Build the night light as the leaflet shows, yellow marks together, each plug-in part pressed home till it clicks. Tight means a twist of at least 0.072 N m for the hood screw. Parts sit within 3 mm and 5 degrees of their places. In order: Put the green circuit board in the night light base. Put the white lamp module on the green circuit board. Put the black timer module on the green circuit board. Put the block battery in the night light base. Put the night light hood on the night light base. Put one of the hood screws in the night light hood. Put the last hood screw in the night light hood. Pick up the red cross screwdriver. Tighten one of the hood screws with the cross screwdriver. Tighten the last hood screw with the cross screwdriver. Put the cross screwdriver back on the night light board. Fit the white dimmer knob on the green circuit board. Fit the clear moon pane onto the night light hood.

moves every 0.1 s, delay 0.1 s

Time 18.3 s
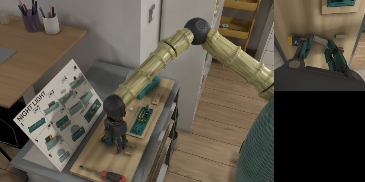C541 R476746440500600500575500434047e561650517

R500500499500506500500
hold
hold
R500500500500500500460
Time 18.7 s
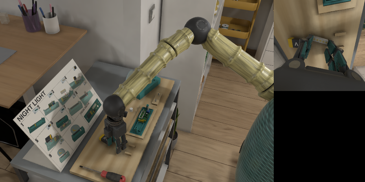C541 R476746439500600500570500429047e561649516

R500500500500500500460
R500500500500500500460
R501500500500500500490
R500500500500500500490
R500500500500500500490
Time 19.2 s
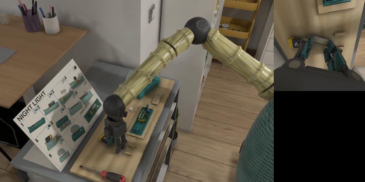C541 R476746440500600500570500429043e561649516

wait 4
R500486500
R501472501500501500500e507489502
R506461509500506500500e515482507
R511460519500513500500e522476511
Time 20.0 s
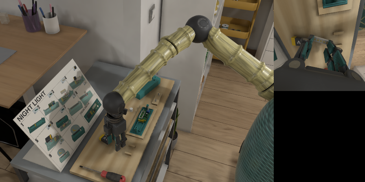C541 R476741440500600500570500428043e563647517

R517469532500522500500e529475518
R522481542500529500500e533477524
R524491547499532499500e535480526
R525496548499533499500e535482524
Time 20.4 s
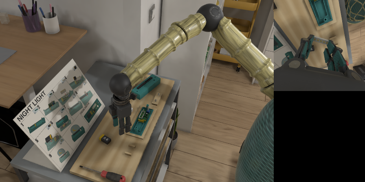C541 R483728453499600500545501411043e575636524

R525500548500533499500e535484522
R525501548501533500500e535484520
R524503546500532500500e533487519
R522508542500529499500e528490516
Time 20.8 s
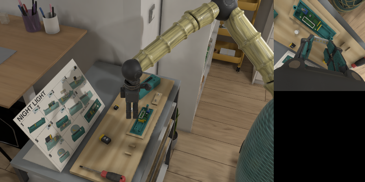C541 R493727474499600500497500400043e590629535

R515517529500520499500e515498510
R507523515500510500500e503503505
R502522505501504500500e496505502
R500516501
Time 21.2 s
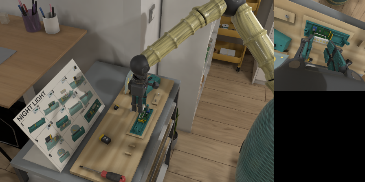C541 R500734487500600499466499406043e598628540

R500509499
hold
hold
hold
